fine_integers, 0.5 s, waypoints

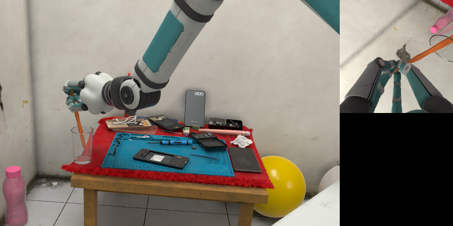R 842 45 185, 97 6 -24, -6 100 1, 19, tips 0 -11 146, 8 -1 149, 10 16 147, -11 20 147, -9 -3 151. Camera -4 525 460, 68 -66 -31, -68 -73 6
84246,4467,18461,-452,18163,551,1867,0,-1080,14555,810,-144,14946,962,1595,14670,-1127,1955,14709,-925,-331,15101

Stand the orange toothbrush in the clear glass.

84375,4499,15385,-429,18454,578,331,0,-741,14382,132,245,14559,729,1042,14412,-958,1368,14495,-115,263,14630
